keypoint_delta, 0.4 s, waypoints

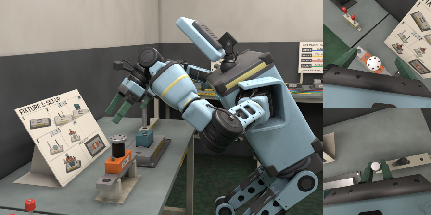R -96 346 1604, -57 81 14, 23 -1 97, 24. L -155 236 965, -59 78 -19, -32 -1 95, 110. Base. Camera 490, 0 22 98, 100 1 0

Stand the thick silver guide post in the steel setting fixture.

R497447362504499485488499464 L500500500 B500500500
